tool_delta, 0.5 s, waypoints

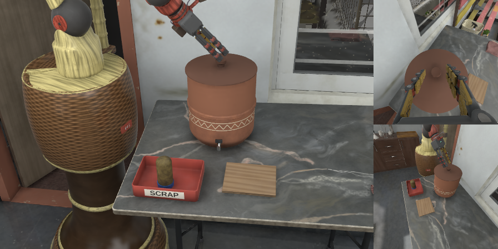R 69 559 1290, 59 76 25, 40 0 -92, 60. Camera 890, -2 55 84, 100 4 0

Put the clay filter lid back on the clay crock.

R504500416500500500500
